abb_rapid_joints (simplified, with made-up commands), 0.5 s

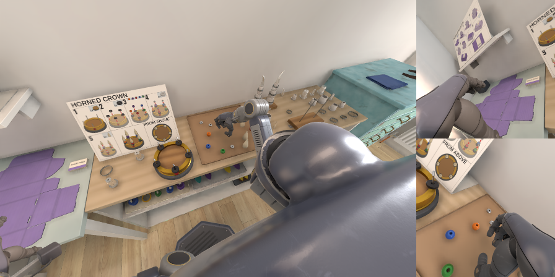R joints 83 28 -50 107 44 -90 -15, 421 -382 104, 0 11 -99, 100 2 0, 21, tips 16 22 107, 17 72 108, 6 44 74, -10 40 66, -22 39 60. L joints -81 29 126 141 22 -66 -43, 400 329 202, 54 17 -83, -79 -24 -56, 96, tips 15 12 123, 21 -106 124, 4 -106 125, -13 -107 122, -28 -104 102. Torso joints 559. Base. Head -37 52. Camera 92 -46 634, 50 -37 -78, -60 -80 0
T_ROB_R: MoveAbsJ [83.3,27.9,-50.2,107.4,44.2,-90.0,-15.2], v10, fine, tool0;
T_ROB_R: g_MoveTo 21.0;
T_ROB_R: Set_thumb [16.4,21.9,106.6];
T_ROB_R: Set_index [16.9,72.2,107.7];
T_ROB_R: Set_middle [6.3,43.6,74.3];
T_ROB_R: Set_ring [-9.7,40.1,66.1];
T_ROB_R: Set_little [-21.6,39.0,59.8];
T_ROB_L: MoveAbsJ [-80.6,29.0,126.2,141.1,21.9,-66.1,-43.4], v10, fine, tool0;
T_ROB_L: g_MoveTo 96.0;
T_ROB_L: Set_thumb [15.0,12.0,123.1];
T_ROB_L: Set_index [21.1,-105.7,124.2];
T_ROB_L: Set_middle [4.0,-106.2,125.3];
T_ROB_L: Set_ring [-12.5,-106.9,121.5];
T_ROB_L: Set_little [-28.1,-104.4,102.2];
Set_torso [559.3];
Set_base [0.0,0.0,0.0];
Set_head [-36.8,51.6];

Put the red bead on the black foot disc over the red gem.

T_ROB_R: MoveAbsJ [88.8,35.5,-44.4,93.1,48.4,-85.5,-21.1], v300, fine, tool0;
T_ROB_R: g_MoveTo 20.9;
T_ROB_R: Set_thumb [16.4,21.6,106.0];
T_ROB_R: Set_index [16.7,71.6,108.1];
T_ROB_R: Set_middle [6.3,43.9,74.8];
T_ROB_R: Set_ring [-9.8,40.1,66.8];
T_ROB_R: Set_little [-21.4,39.1,59.8];
T_ROB_L: MoveAbsJ [-80.6,29.0,126.2,141.1,21.9,-66.0,-43.4], v10, fine, tool0;
Set_base [-0.3,-0.1,0.0];
